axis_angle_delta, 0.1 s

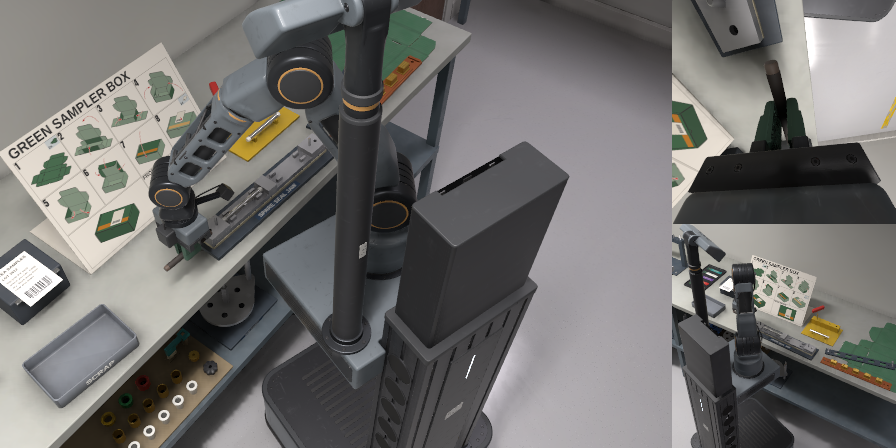R 268 309 97, -1 -1 -100, -97 -24 1, 11. Base. Camera -544 569 1168, 50 -38 -77, -59 -81 2

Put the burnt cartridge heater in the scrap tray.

position: -1.2 5.3 -0.3; rotation: 0.71 0.30 -0.64 0.6; gripper: 0.0
base: 0.0 0.0 0.0
